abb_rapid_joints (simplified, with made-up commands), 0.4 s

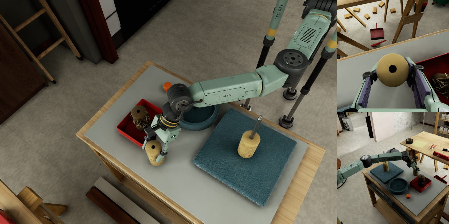R joints 6 91 88 50 105 64 -28, 922 -414 90, 45 -27 -85, -51 -86 0, 56. Torso joints 578. Camera 1209 -169 922, -46 -26 -85, -38 92 -8
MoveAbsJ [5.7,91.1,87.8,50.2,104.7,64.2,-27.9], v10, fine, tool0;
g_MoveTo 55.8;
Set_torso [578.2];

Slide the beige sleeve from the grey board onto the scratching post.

MoveAbsJ [5.5,93.2,87.0,50.5,103.8,66.3,-28.2], v30, fine, tool0;
g_MoveTo 46.3;
